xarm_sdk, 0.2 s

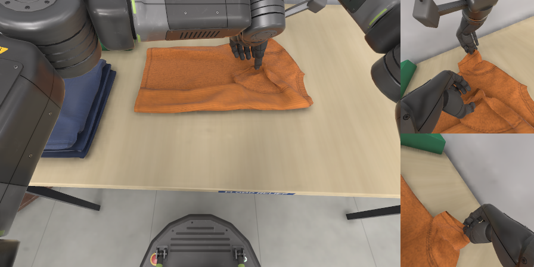R 757 -198 62, 1 0 -100, 89 46 1, 0, tips 16 50 121, 21 58 126, 4 52 124, -13 49 122, -27 51 109. L 587 -149 57, 1 -25 -97, -99 -15 3, 28, tips 15 -25 124, 21 -68 125, 4 -69 125, -13 -69 122, -28 -71 110. Base. Head 0 52. Camera 155 -2 435, 47 0 -88, 0 -100 0
right.set_servo_cartesian([756.8, -197.5, 61.6, 179.7, 0.1, 117.4])
right.set_gripper_position(0)
right.move_thumb(16.2, 49.7, 121.0)
right.move_index(21.2, 57.8, 126.5)
right.move_middle(3.7, 52.2, 123.8)
right.move_ring(-12.7, 49.3, 121.6)
right.move_little(-27.3, 51.1, 108.9)
left.set_servo_cartesian([587.5, -148.6, 56.9, 178.2, -14.5, -80.7])
left.set_gripper_position(252)
left.move_thumb(14.9, -25.0, 124.3)
left.move_index(20.9, -68.5, 125.4)
left.move_middle(4.0, -68.5, 125.1)
left.move_ring(-12.7, -69.4, 121.7)
left.move_little(-27.8, -71.1, 109.6)
base.move(0.0, 0.0, 0.0)
head.move(0.1, 51.6)

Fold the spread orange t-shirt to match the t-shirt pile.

right.set_servo_cartesian([756.8, -197.3, 61.7, 179.7, 0.2, 117.4])
right.set_gripper_position(2)
right.move_thumb(18.8, 69.1, 110.3)
right.move_index(19.4, 37.7, 118.0)
right.move_middle(4.1, 47.9, 121.7)
right.move_ring(-12.7, 49.2, 121.6)
left.set_servo_cartesian([591.5, -152.8, 55.0, 178.0, -12.6, -78.7])
left.move_thumb(15.1, -24.9, 124.3)
left.move_index(20.9, -68.6, 125.3)
left.move_ring(-12.7, -69.3, 121.7)
left.move_little(-27.7, -70.9, 109.6)
base.move(0.2, 0.0, 0.0)
